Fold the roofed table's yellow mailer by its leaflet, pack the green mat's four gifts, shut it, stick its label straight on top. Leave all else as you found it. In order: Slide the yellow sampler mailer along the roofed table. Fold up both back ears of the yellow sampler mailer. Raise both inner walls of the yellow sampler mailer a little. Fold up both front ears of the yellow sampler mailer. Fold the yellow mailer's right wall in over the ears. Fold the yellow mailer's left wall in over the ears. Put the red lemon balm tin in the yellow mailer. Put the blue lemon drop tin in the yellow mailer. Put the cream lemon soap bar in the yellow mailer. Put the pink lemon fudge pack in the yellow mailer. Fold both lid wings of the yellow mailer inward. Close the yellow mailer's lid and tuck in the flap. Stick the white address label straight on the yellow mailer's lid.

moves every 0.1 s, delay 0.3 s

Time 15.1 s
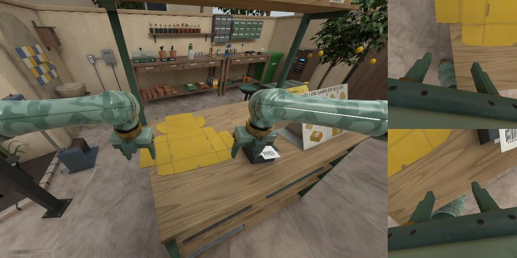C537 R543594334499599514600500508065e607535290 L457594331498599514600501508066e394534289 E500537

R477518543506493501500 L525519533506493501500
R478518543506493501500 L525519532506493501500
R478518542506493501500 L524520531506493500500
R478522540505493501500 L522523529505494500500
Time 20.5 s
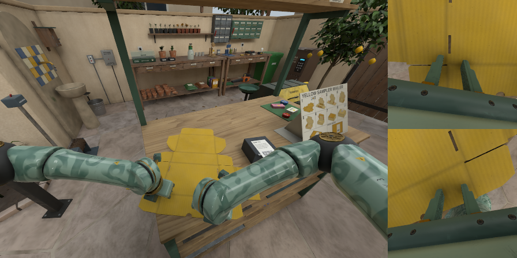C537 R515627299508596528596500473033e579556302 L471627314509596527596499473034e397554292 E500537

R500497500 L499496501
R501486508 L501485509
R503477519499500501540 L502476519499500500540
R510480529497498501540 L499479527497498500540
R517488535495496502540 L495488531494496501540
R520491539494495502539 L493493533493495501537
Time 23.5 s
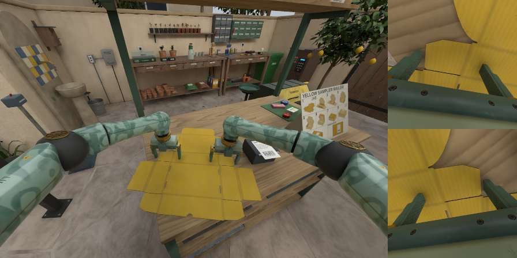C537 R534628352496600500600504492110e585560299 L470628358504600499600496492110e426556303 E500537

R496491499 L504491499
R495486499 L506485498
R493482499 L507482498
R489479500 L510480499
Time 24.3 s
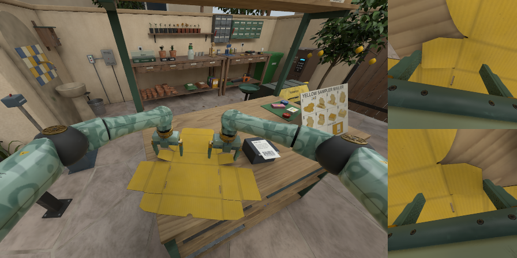C537 R532620352497600501600503491110e585555301 L472620359503600500600497493110e426551303 E500537

R503505500501500513500 L497506500499500488500
R495498499501500509500 L505499499499500491500
R491496500501500506500 L509497498499500493500
R490488500500500507500 L509488499500500493500
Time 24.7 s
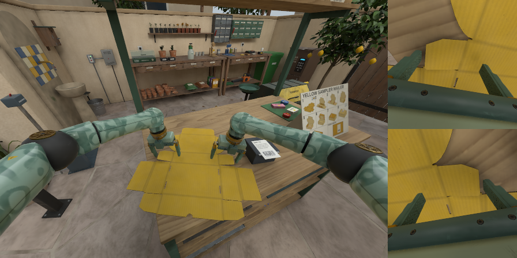C537 R536624351480598502598520492110e594561295 L468624358520598499598480492110e417556300 E500537

R489479500500500509480 L510479498499500491480
R488475500501500510500 L513475497499500490500
R487478500501500510463 L515478497499500490469
R488482501501500507500 L512482499499500493500
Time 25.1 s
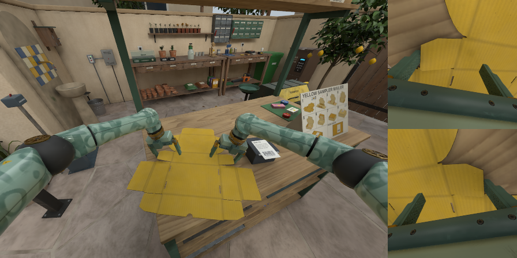C537 R533621352470595502595531492110e596561294 L470621359530595498595470492110e415556300 E500537

R486486500501500504480 L514486498500500496480
R481493500500500502500 L519493498500500498500
R477500501500500501485 L522500498500500499485
R476508502 L524509498
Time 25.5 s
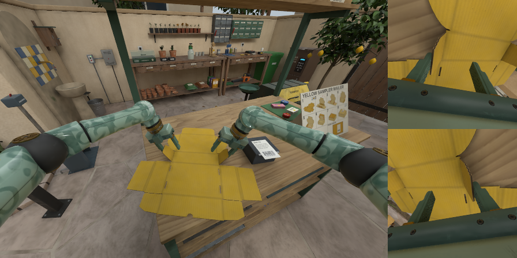C537 R529613352460591503591541493070e597560294 L475613358540591497591459493070e414554299 E500537

R477515502500500500494 L523515497500500500495
R481519501500500501500 L520519497500500499500
R484522501500500502500 L516522498500500498500
R490521501 L510521499
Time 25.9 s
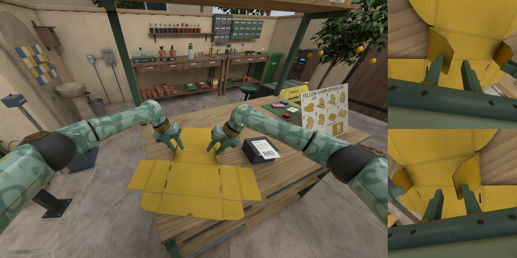C537 R518613353458591503590542493029e589562297 L486614357542591497590458493030e421556301 E500537

R494518500 L505518499
R498510499 L502510499
R500500498 L500501498
R501481494 L498483495500500501500e490487501
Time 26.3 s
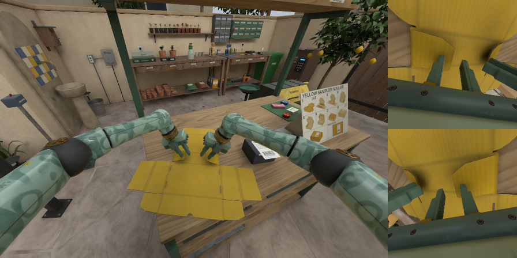C537 R513622353456590503590544492029e585566298 L492622357544590496590456493030e425561301 E500537

R504463488500500498500 L495464489500500502500e480475501
R510461474500500494500 L487461476501500505500
R517472462499500491530 L477472465501500509530
R526485461499500490500 L466485467500500511500
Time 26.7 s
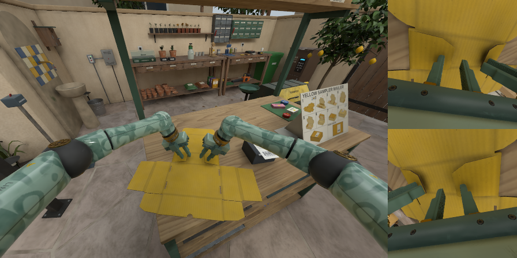C537 R512621352457590503590544492029e586566297 L492621356543590497590457493030e424559301 E500537

R536495466498500489500 L459494473500500511500
R543503474498500490500 L453502481500500510500
R547508479498500491500 L449507488500500509500
R549510482498500491500 L449509491500500508500
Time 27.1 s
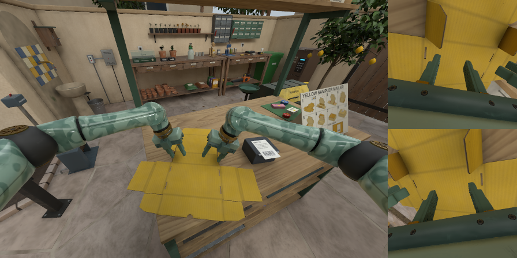C537 R521608337469595504595531492059e600555294 L480608343530595498595470492060e406547297 E500537

R550511483498499491500 L449511491500500508500
R549513483499499492500 L449513491500500509500
R546517484499500492500 L452516492500500508500
R536529489499500494500 L464527495500500506500
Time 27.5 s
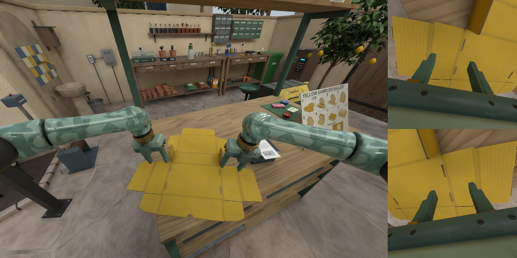C537 R539611330480598502598520492059e610553287 L461611338520598500598480492060e396546291 E500537

R524538494499500497500 L476538498
R512531498 L488532499
R504518499 L496518499
R500507499 L499506499
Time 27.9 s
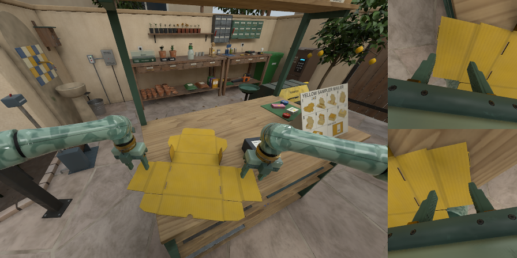C537 R559622323491600501599509492059e620557277 L441622335508600500599492492060e387551284 E500537

hold
R500505499
L500503500
L501503500
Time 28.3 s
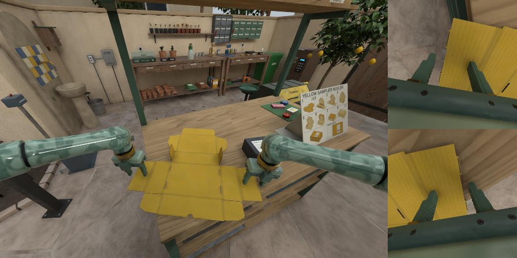C536 R561628324492600501599508492059e619558277 L439628335509600500599491492061e387553284 E500537

R498503498 L506502499
R496501497500501501500 L512502498
R493500497 L514502498499501501500
R491500498 L511503498
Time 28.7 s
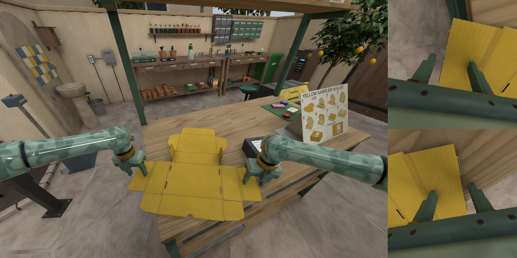C537 R561628323493600501599507492060e619558277 L439628335509600500599491492060e387553284 E500537

R492500499 L508503498
hold
R494496499 L503499498
R494491499 L503494498
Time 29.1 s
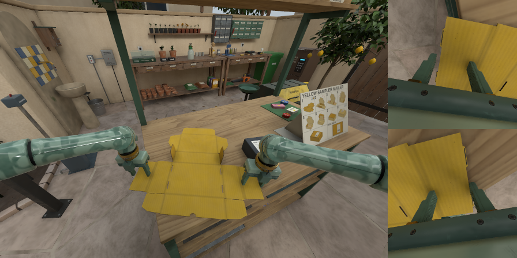C537 R560628323494600501599506492061e618558278 L443628334508600500599492492059e389553286 E500537

R495485500 L504487499
R494481500 L506481499e501487502
R491480500 L510479499
R489481500 L512481499
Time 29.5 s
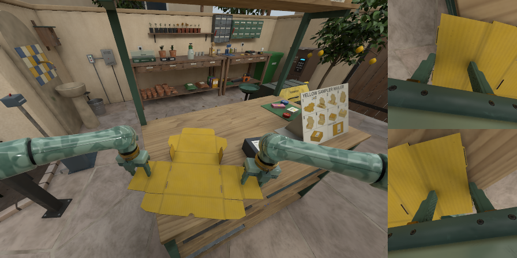C537 R559625322493600501599507492061e619557278 L443625334507600499599493492062e389552285 E500537

R491488500 L510489499500500499500
R496497500500500502500 L505498499500500498500
R507512499500500506500 L493511499500500494500
R516524498501500510500 L484522500499500491500
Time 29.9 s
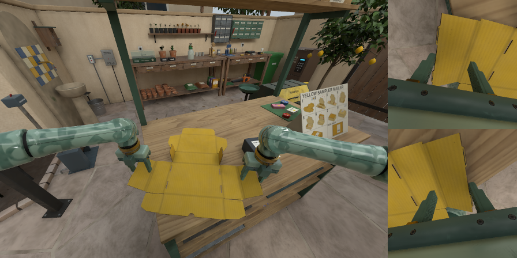C537 R556618323493600501599507491061e618554280 L446619334507600500599493492062e390547287 E500537

R512521498501500510500 L488519500499500490500
R503511500501500507500 L497510500500500492500
R495505500501500504500 L505504499500500496500
R492501500 L508502499
